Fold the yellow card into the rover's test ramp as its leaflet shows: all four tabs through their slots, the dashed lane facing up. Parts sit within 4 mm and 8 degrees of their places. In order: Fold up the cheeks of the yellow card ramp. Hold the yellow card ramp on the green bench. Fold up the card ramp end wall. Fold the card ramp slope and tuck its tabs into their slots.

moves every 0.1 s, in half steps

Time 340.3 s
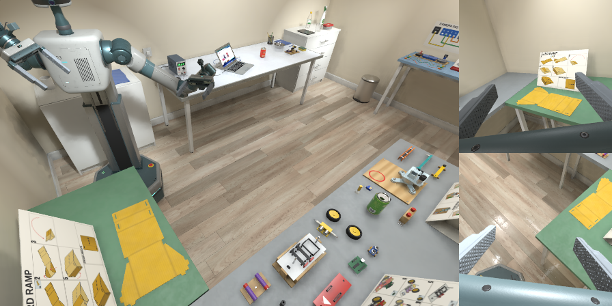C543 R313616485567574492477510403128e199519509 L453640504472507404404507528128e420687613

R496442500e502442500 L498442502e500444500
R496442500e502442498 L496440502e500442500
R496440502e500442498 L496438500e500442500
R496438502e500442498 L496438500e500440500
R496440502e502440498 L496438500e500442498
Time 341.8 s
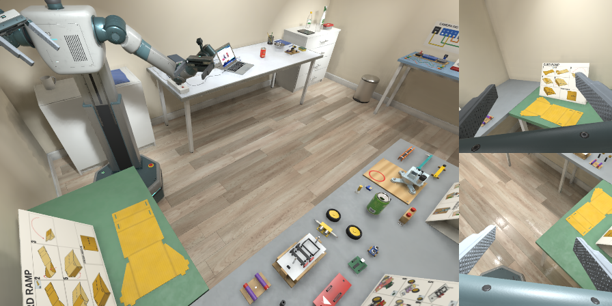C543 R313591485567574492477510403128e200493509 L453615504472507404404507528128e419661613

B500501499
B500506498
B501512495
B502519493
B503526490
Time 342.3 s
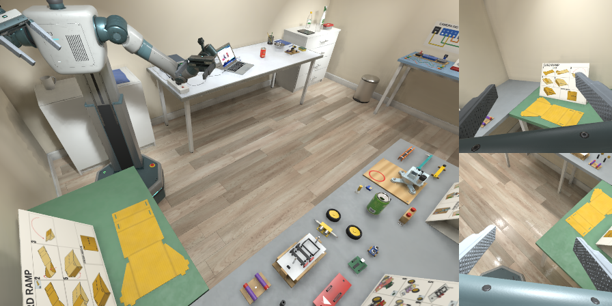C543 R315591486567573491476510403128e203493510 L455615503471507404405507529128e424661612

R504500502 B503533487
L504500502 B503538485
B504544483
B505549481
B505553479
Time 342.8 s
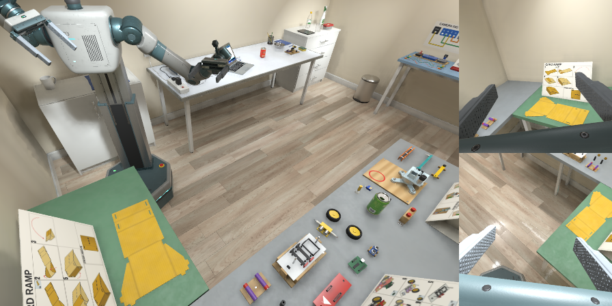C543 R331591487567573487471510405128e220493518 L472615496466507406406507534128e447661607

B505557477
B506561476
B507564475
R500498502 B507566474
B507567473
